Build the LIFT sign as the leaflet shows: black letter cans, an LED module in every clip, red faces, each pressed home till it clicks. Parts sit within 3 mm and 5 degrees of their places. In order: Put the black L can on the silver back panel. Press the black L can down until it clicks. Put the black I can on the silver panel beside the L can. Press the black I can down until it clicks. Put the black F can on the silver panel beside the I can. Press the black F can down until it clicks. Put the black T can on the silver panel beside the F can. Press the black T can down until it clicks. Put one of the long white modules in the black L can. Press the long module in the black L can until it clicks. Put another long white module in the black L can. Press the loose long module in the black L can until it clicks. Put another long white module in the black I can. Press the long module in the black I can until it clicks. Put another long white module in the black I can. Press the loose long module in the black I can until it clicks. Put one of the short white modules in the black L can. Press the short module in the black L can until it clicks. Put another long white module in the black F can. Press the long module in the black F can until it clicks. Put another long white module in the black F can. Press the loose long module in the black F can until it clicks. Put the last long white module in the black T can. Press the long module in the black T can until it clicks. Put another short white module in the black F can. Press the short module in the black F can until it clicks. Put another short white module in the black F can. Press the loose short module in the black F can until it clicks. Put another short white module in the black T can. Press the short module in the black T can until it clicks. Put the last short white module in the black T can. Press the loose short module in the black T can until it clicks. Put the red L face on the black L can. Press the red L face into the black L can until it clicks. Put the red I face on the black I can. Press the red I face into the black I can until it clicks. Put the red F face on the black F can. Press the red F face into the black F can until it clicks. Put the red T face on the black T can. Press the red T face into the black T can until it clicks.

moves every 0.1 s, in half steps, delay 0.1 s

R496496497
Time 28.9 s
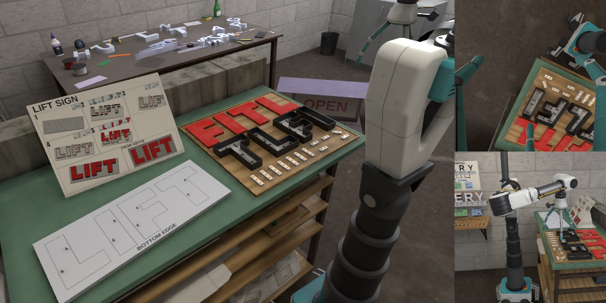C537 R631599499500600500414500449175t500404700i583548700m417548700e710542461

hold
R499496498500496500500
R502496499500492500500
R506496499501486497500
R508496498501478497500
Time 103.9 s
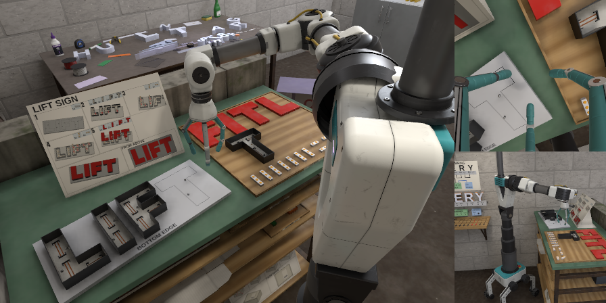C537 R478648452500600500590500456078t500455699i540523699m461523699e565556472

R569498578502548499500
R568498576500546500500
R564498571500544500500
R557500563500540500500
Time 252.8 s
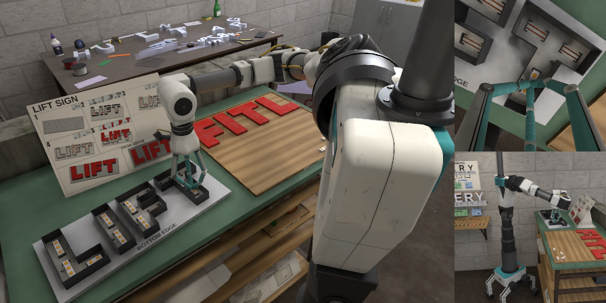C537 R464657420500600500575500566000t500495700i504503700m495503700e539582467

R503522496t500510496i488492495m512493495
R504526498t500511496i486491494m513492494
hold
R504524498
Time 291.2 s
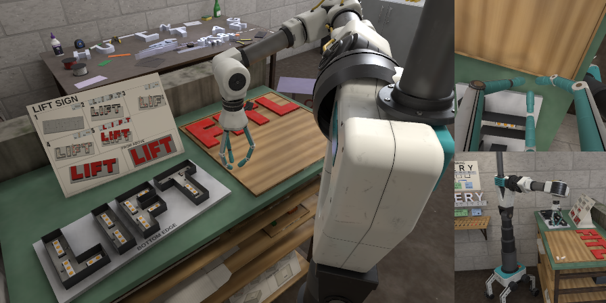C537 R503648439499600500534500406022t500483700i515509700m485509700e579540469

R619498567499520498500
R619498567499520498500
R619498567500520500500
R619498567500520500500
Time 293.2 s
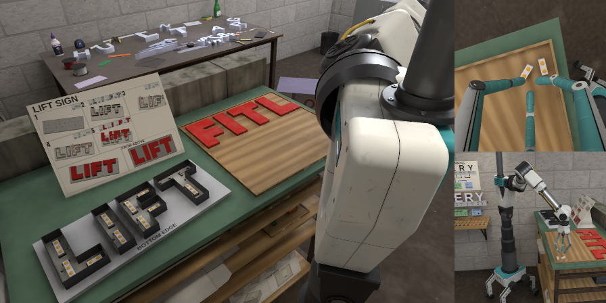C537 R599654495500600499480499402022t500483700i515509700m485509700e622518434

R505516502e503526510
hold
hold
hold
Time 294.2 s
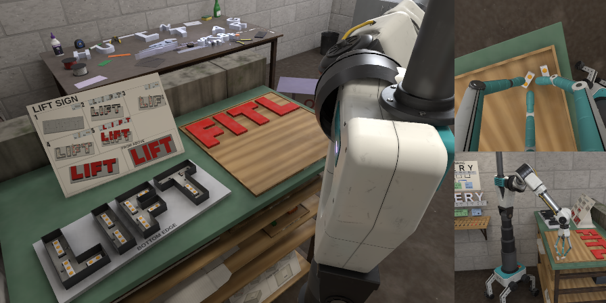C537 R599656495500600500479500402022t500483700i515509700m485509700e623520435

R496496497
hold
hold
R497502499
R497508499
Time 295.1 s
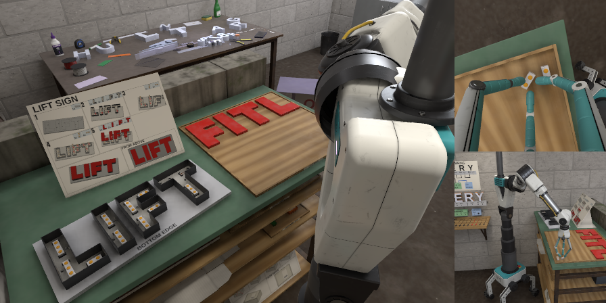C537 R599659495500600500479500402022t500483700i515509700m485509700e622521436

R497508499
R497506499
hold
hold
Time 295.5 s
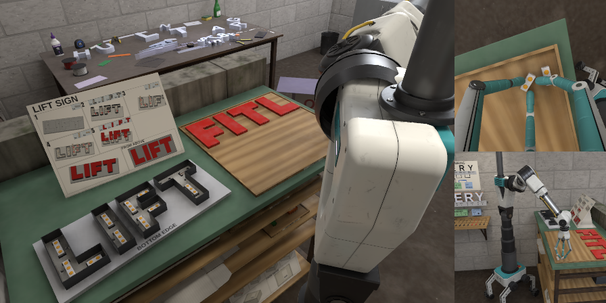C537 R599661495500600500479500402022t500483700i515509700m485509700e622522437

hold
Ri496497500m505497500
hold
Ri496497500m505497500
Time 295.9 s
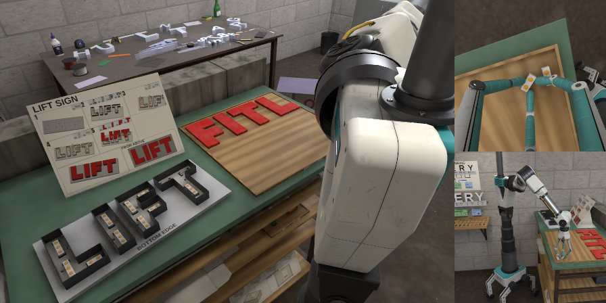C537 R599661495500600500479500402017t500483700i512507700m488507700e622522437

Rt500502499i498499499m502499499
Rt500506498i494496497m506496497
Rt500508497i492495496m508495496
R498496496t500507498
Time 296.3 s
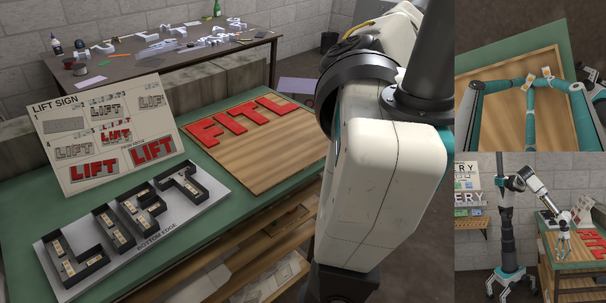C537 R599661495500600500479500402009t500485699i508505698m493505698e622522437

R498494496
R499488498t500504500i496497499m504496499
R497480499t500505499i495496498m505496498
R497472499
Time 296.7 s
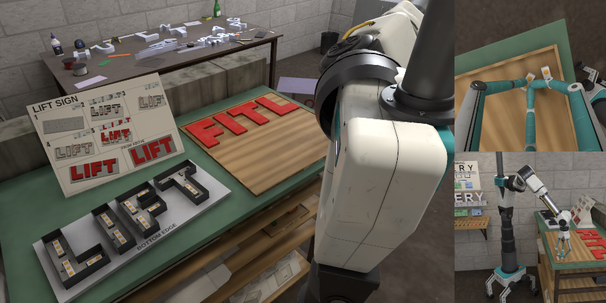C537 R599660495500600500479500402004t500487698i505504697m495504697e622521436

R496470497
R498474496
R498484496
hold
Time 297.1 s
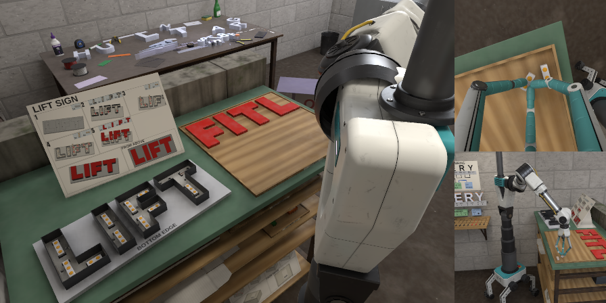C537 R599656495500600500479500402004t500487698i505504697m495504697e622519435

hold
hold
R497494499
R497488499
R494480496
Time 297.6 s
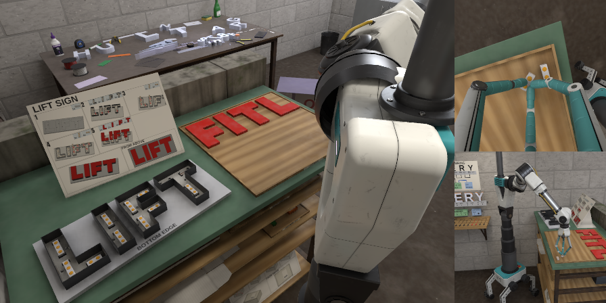C537 R599655495500600500479500402004t500487698i505504697m495504697e622518434

R488474495500498500500
R479468488
R468466484500494500500e496488497
R451468477500492500500e492486502
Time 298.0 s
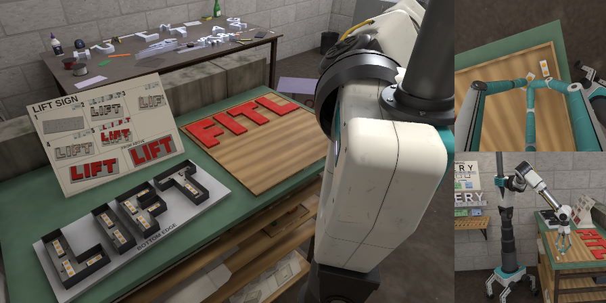C537 R596650494500600500481500402004t500487698i505504697m495504697e622515433

R438474473500490500500e486488509
R423482466499488498500e477486518
R413488462500486500500e472488525
R401492457498484501500e466490530
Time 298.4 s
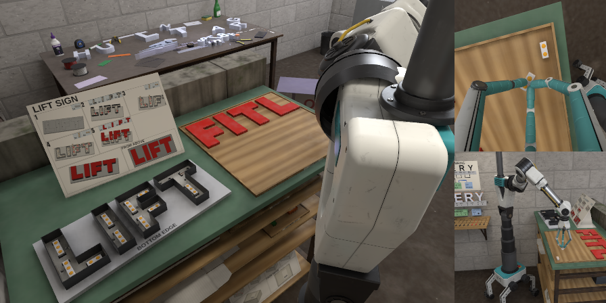C537 R584647489500600500488500401004t500487698i505504697m495504697e619511434

R393496454498482501500e462492536
R382498450498480501500e456496542
R377498449500478500500e451498546
R374498446500478500500e448504550
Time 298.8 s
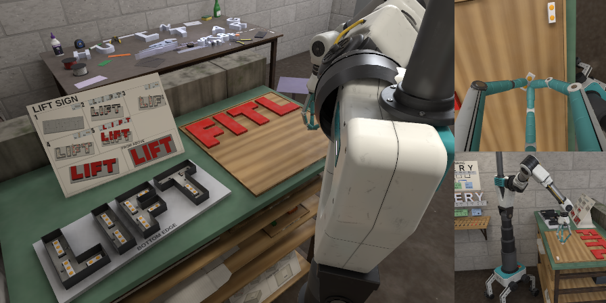C537 R565647481500600500499500400004t500487698i505504697m495504697e611508440

R373496444500478500500e448510552
R374498443500480500500e447518555
R374498443500480500500e447528555
R374498443498478501500
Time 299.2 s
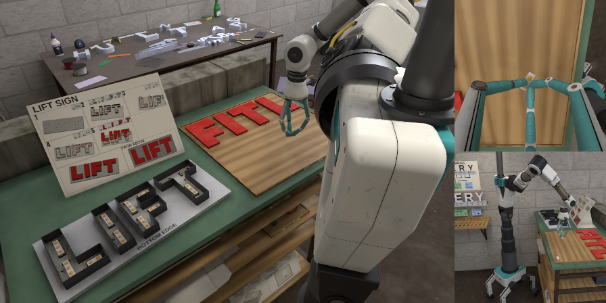C537 R544647472500600500512500401004t500487698i505504697m495504697e601509448

R373498444499478503500
R374498446501478502500
R375498445501478502500
R374498443500478500500
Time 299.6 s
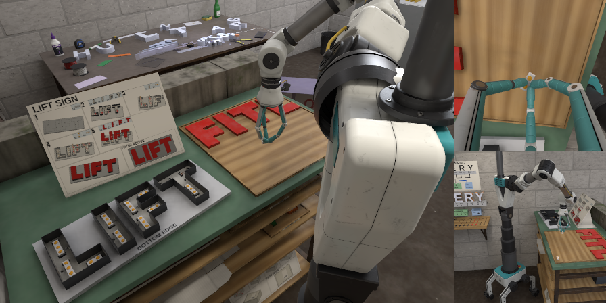C537 R522647462500600500525500403004t500487698i505504697m495504697e592518458

R375498445500480500500
R375498445500480500500
R375498445500478500500
R374498443500478500500
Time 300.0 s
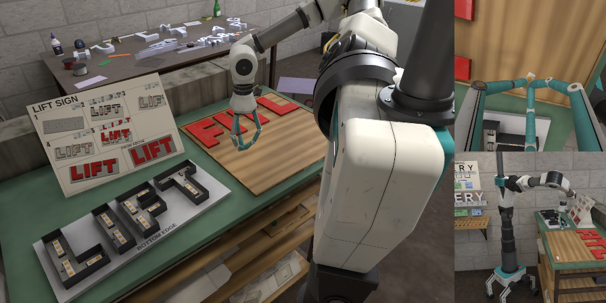C537 R501647453500600499537499407004t500487698i505504697m495504697e580537468

R374498443501478502500
R375498445503480501500
R377496444503480501500e388640503
R380496445503480501500
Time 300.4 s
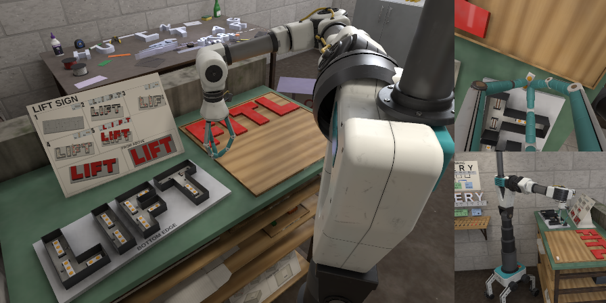C537 R479647444500600499548499412004t500487698i505504697m495504697e563565472

R385496447501480502500
R396498451500480500500
R405498455500482500500
R416498461503484501500
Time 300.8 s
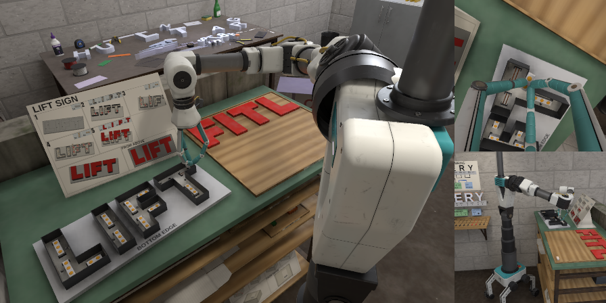C537 R460647436500600499558499419004t500487698i505504697m495504697e542580468

R424496463501488502500
R436498469501490502500
R445500473501490502500
R459506480
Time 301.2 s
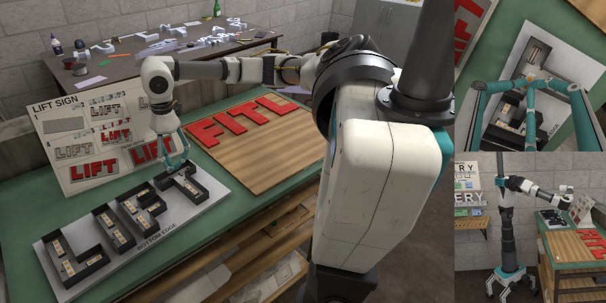C537 R448647430500600499564499423004t500487698i505504697m495504697e529585464

R470510484501494502500
R484514490
R492510493
R498506496
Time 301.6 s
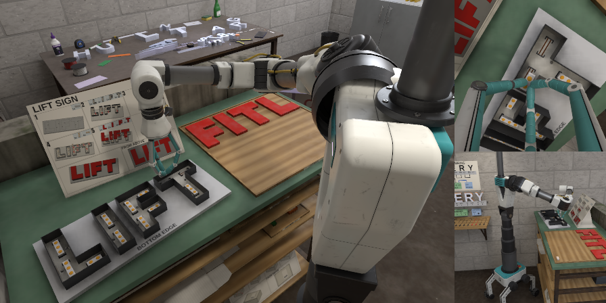C537 R443649429500600500566500425004t500487698i505504697m495504697e525587462

hold
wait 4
R504496498
R505496497
hold
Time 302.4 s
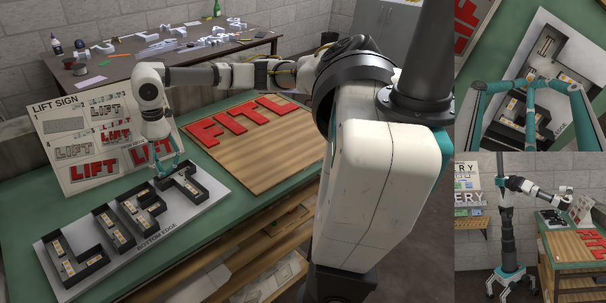C537 R444650429500600500566500425004t500487698i505504697m495504697e526587462

hold
R503498496
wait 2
R504506498499500498500
R504516500498500496500
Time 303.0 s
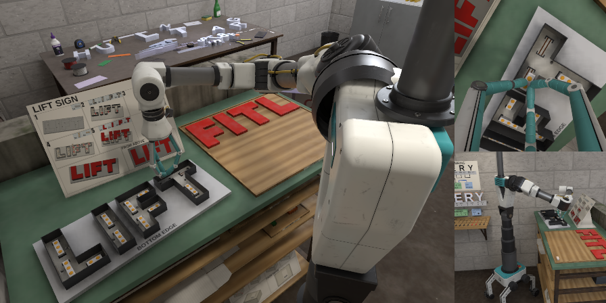C537 R444650428500600500566500425004t500487698i505504697m495504697e526587462

R503524501497500495500
R502526499496500495500
R499522498
R501518497497500499500
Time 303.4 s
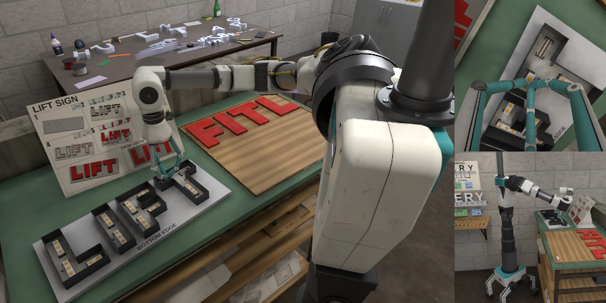C537 R445654429503600498566497425004t500487698i505504697m495504697e526589461

R501512497
R501508497
hold
hold
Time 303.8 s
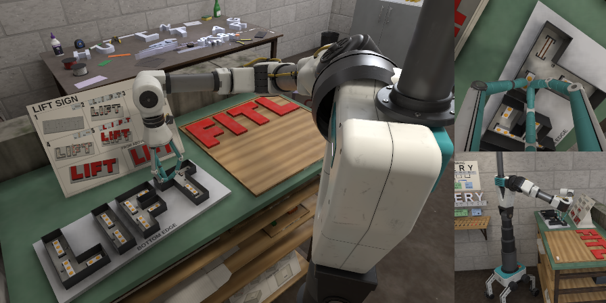C537 R444657429503600497566496425004t500487698i505504697m495504697e526590461

R499500494
R496500493
R495500494
R496500497
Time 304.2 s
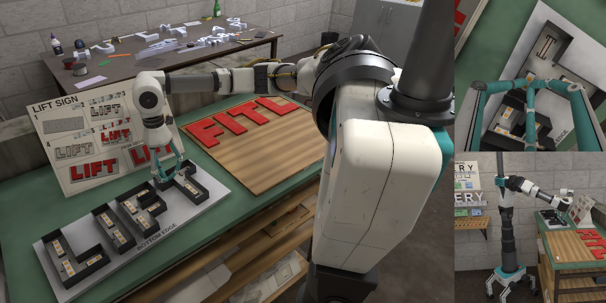C537 R444657428503600497566496425004t500487698i505504697m495504697e525590461

R498498501500496500500
R499500503
R499500503501500502500
R500500500504508503500
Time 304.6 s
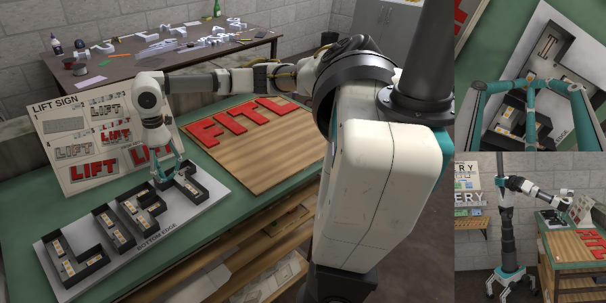C537 R444657429503600497567496426004t500487698i506504697m496504697e525590461

R504500498504504505500
R504500498504496505500
R504502498504496503500
R503502496503502501500
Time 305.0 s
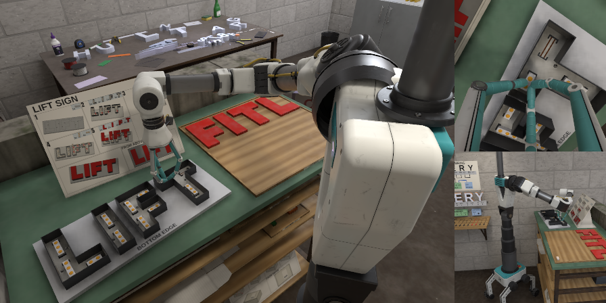C537 R444657429501600499567499425004t500488698i505505697m496505697e526590461

hold
R503502496500502500500
hold
hold
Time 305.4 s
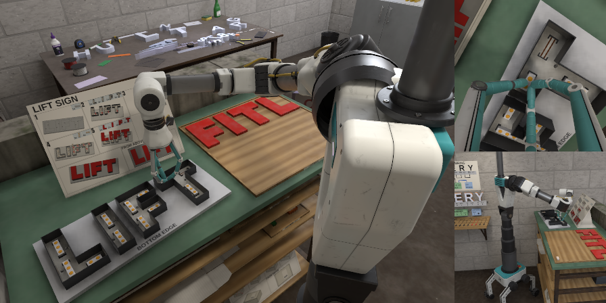C537 R444657429500600499565500424004t500488698i505505697m496505697e527590461

R503498496
R503496496t500503499i498497499m501497499
Rt500500501i503500501m496500501
R501494497t500498501i507503502m492503502
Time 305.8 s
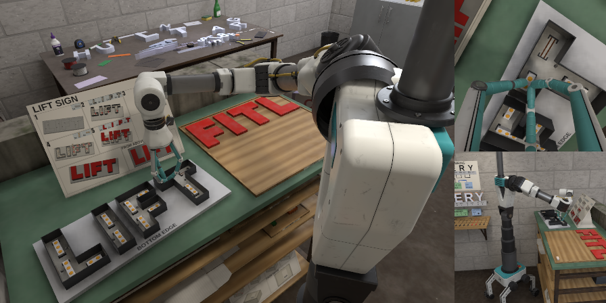C537 R444657429500600499566499424004t500488698i505504697m495504697e527590461

R502490499t500498501i507503502m492503502
R500486500i501500502m496502502
R500486500503498501500m498502501
R498490501i496498500
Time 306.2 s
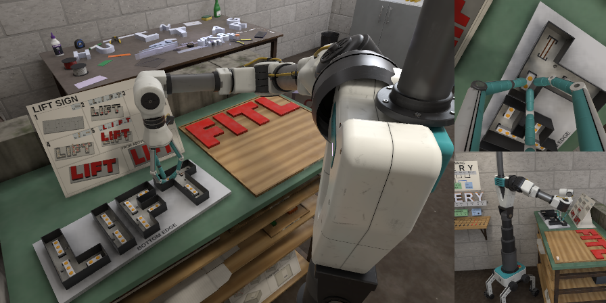C537 R444656429500600499566499425014t500486699i511506700m488506699e526589461

Ri495497500
R498498501500500500500i495497500
R500500500i495497500
R501502497t500502500i497499499m503498499
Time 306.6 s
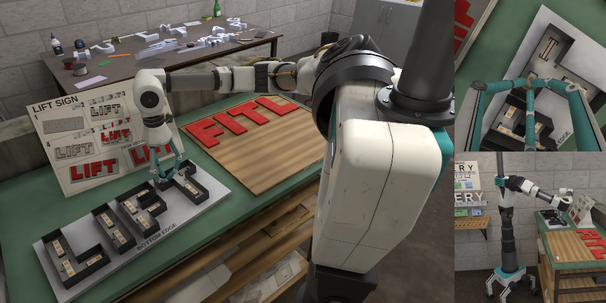C537 R443655430500600500566500425010t500486699i505503700m488507700e526589461

R501506497t500506498i493496496m509495497
R501510497t500509497i490494494m513493495
R501514497i491495496
R501516497t500502500i496498499m504498499
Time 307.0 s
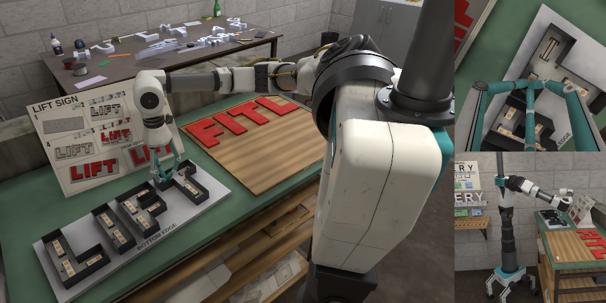C537 R443657430500600500566500425000t500491698i501500697m493504698e526589461

R501516497t500500502i501501502m501500502
R501520497t500501502
R502522499t500502501
Rt500504500m502499501
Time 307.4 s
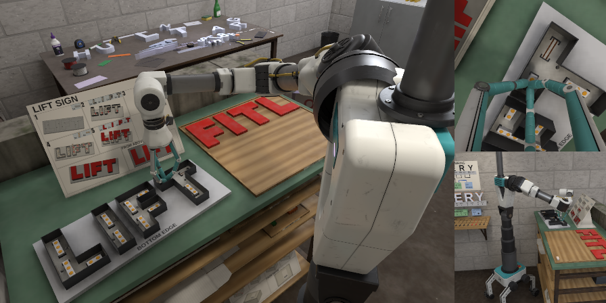C537 R443657430499600500566501425000t500491699i502500698m494504698e526590461

Rt500505500
hold
R504522498t500506500
hold
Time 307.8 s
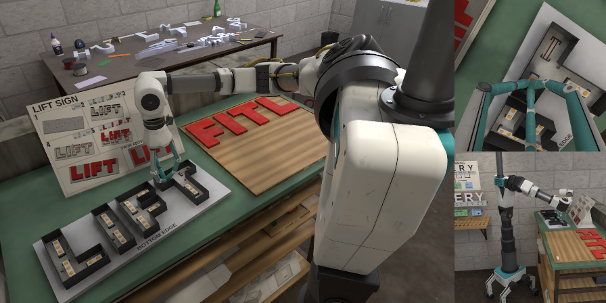C537 R443657430499600500566501425000t500493700i502502699m494505699e526590461

Rm502497501
Rt500504498i500499500m500498500
R505514496t500508497i494496498m505495498
R505502497t500510496i492495497m508493497
R505480497t500505497i497498498m504496498
R508458498t500496499i506503500m497500500
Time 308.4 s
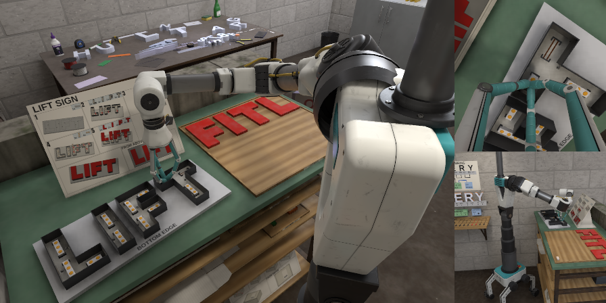C537 R443657430500600500566500425000t500494700i502502699m494504699e526589461

R521444501t500490500i512506501m492504501
R537448507t500490501i512506501m492505501
R565466519500502500500
R589482528t500498500
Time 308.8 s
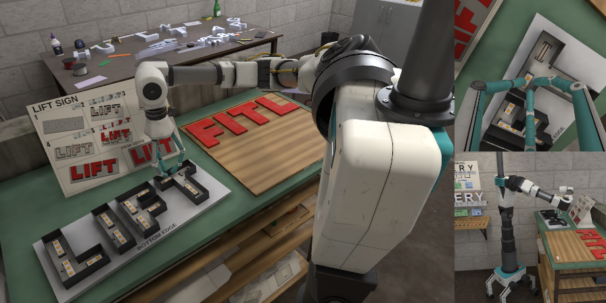C537 R448649431500600500566500425020t500483700i514508699m486508699e531585464

R611492537
R624496540499502498500
R629496542
R629498542499504498500
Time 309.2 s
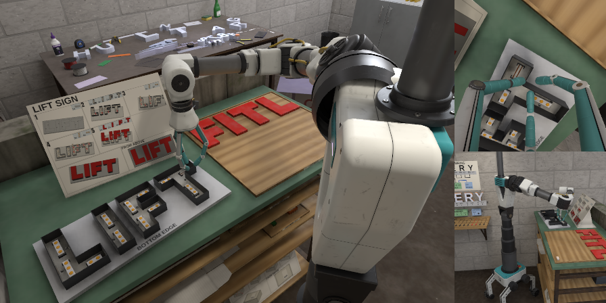C537 R468648439500600500565500424022t500483699i515509699m485509700e551575470

R629496542
R629498542
R629496542500502500500
R629496542
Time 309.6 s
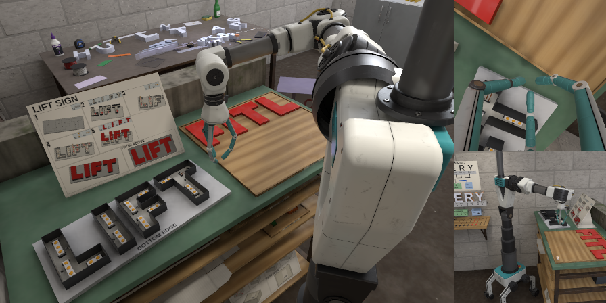C537 R490649447500600500564500423022t500483699i515509699m485509700e572551471

R629496542500504500500
R629496542e574354451
R630498543e569374444
R630498543
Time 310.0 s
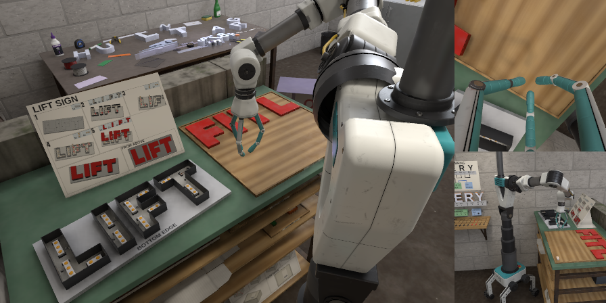C537 R512648454500600500563500422022t500483699i515509699m485509700e586525463

R632498543500502500500
R629498542500504500500
R629496542
R630498543
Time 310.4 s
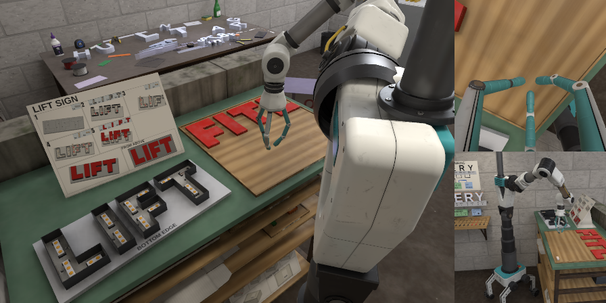C537 R535648462500600500561500421022t500483699i515509699m485509700e595510453

R630498543500502500500e563474443
R630498543e566488443
R629498542500504500500e569500444
R629498542e568508447
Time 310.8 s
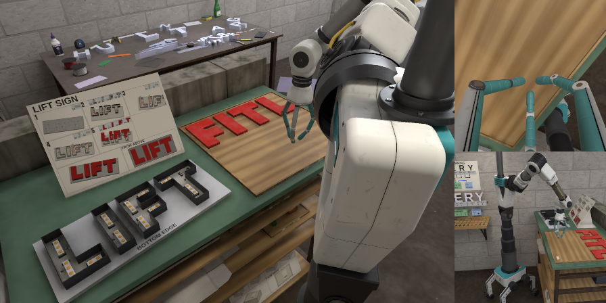C537 R557648471500600500560500420022t500483699i515509699m485509700e606505442

R629498542e567518450
R629498542499502498500e565524451
R627498542e562530454
R627500542e558536459
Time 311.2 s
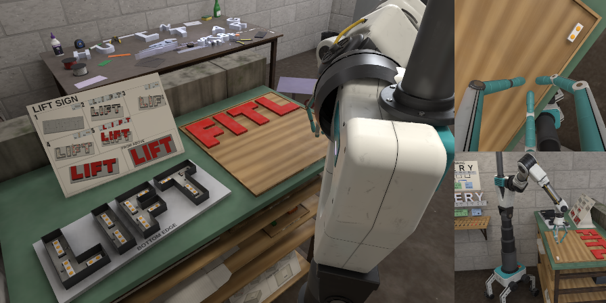C537 R580648478500600499559500419022t500483699i515509699m485509700e618507432

R623504542502502499500e553540463
R619510538
R598524532502502499500
R574534524
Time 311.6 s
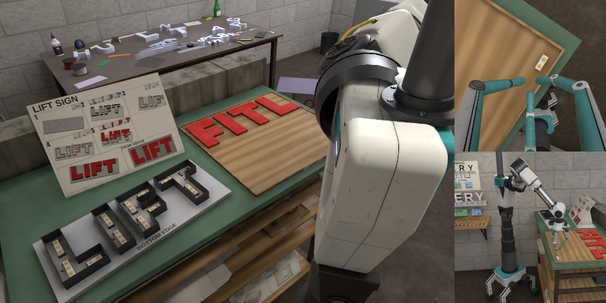C537 R601650486499600500558500419022t500483699i515509699m485509700e626514426

R543536515
R519528506
R504516503
hold
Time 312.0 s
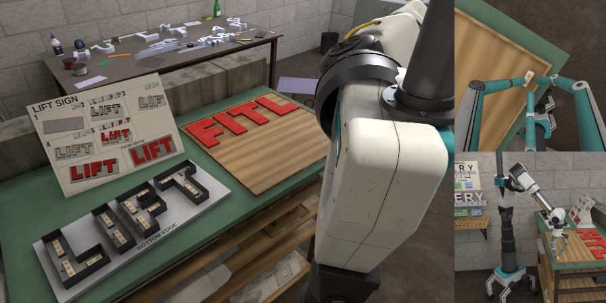C537 R607656488500600500558500419022t500483699i515509699m485509700e628519427

hold
hold
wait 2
R495496498
R492496497
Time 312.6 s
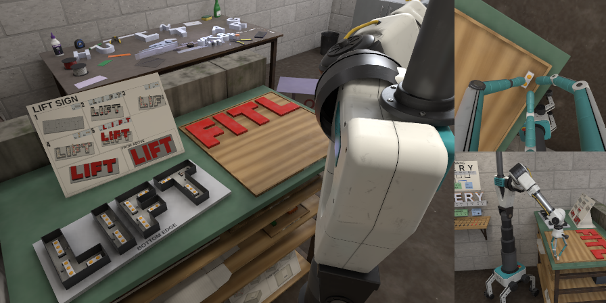C537 R607656488500600500558500419022t500483699i515509699m485509700e628519427

hold
hold
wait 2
R497504499
R497508499
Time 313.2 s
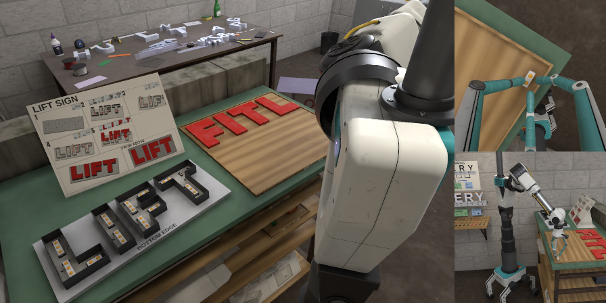C537 R606656488500600500558500419022t500483699i515509699m485509700e628519428

R497514499
R497516499
R496516497500502500500
R496512497
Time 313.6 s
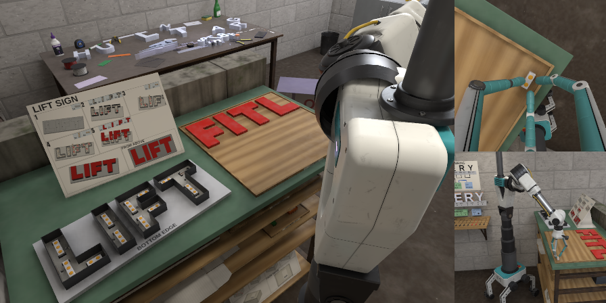C537 R606659488500600500558500419022t500483699i515509699m485509700e627520429

R499508498
R499504498
R499502498
hold
